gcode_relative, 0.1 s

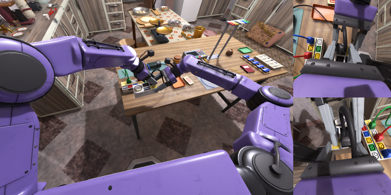R 518 -137 152, -6 83 -55, 100 7 0, 65. L 532 -131 185, 4 -62 -79, -100 -7 0, 40. Camera 122 -14 612, 57 -11 -82, -19 -98 0

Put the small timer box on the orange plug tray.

T1 G91 G1 X0.0 Y0.0 Z0.0 A0.0 B0.0 C0.0 S54.7
T2 G91 G1 X-0.6 Y4.7 Z6.4
